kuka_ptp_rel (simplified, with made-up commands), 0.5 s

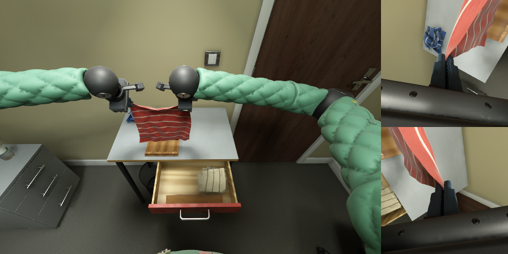R joints 75 29 -77 127 46 -103 -2, 666 21 1112, 58 0 -82, 82 0 58, 2. L joints 96 64 -99 136 54 -76 -12, 664 255 1111, 58 0 -82, -82 0 -58, 2. Torso joints 757. Base. Head 0 46. Camera 144 3 1516, 69 0 -72, 0 -100 0

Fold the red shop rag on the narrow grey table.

R: PTP_REL {A1 -0.94, A2 11.65, A3 2.94, A4 4.21, A5 5.04, A6 3.98, A7 -5.66}
R: GRIP(0.9)
L: PTP_REL {A1 0.17, A2 -12.66, A3 0.99, A4 -2.01, A5 3.56, A6 -5.85, A7 8.68}
L: GRIP(0.0)
SET_torso({t1 -1.6})
